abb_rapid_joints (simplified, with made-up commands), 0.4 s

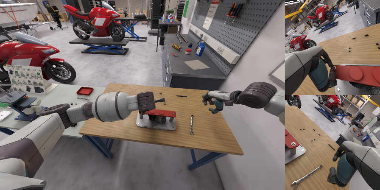R joints 74 81 -70 123 60 -52 34, 593 -364 179, 0 -1 -100, 96 26 0, 13, tips 24 34 133, 26 82 136, 8 54 93. L joints 67 35 -72 125 24 -115 103, 567 75 115, 1 0 -100, -84 -54 -1, 7, tips 24 -38 133, 27 -76 136, 9 -55 82. Torso joints 530. Base. Camera 157 10 670, 71 9 -70, 12 -99 0
T_ROB_R: MoveAbsJ [74.3,80.7,-69.9,122.6,60.0,-51.8,34.1], v10, fine, tool0;
T_ROB_R: g_MoveTo 13.2;
T_ROB_R: Set_thumb [23.8,34.4,133.1];
T_ROB_R: Set_index [25.7,81.7,135.6];
T_ROB_R: Set_middle [8.5,54.2,92.9];
T_ROB_L: MoveAbsJ [67.3,34.8,-72.2,125.2,24.1,-114.9,102.9], v10, fine, tool0;
T_ROB_L: g_MoveTo 6.8;
T_ROB_L: Set_thumb [23.6,-38.1,133.3];
T_ROB_L: Set_index [27.0,-76.0,135.9];
T_ROB_L: Set_middle [8.6,-54.6,82.2];
Set_torso [530.4];
Set_base [0.0,0.0,0.0];

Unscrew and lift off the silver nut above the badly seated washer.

T_ROB_R: MoveAbsJ [74.3,80.6,-69.9,122.8,59.8,-51.9,34.3], v10, fine, tool0;
T_ROB_R: g_MoveTo 13.6;
T_ROB_R: Set_thumb [24.1,34.1,133.4];
T_ROB_R: Set_index [26.2,82.4,135.4];
T_ROB_R: Set_middle [8.2,54.2,92.6];
T_ROB_L: MoveAbsJ [68.6,39.9,-73.8,127.9,24.8,-102.5,91.0], v60, fine, tool0;
T_ROB_L: g_MoveTo 6.0;
T_ROB_L: Set_thumb [23.6,-40.1,133.3];
T_ROB_L: Set_index [26.7,-77.7,135.3];
T_ROB_L: Set_middle [8.6,-54.7,92.3];
Set_base [-0.1,-0.1,0.0];
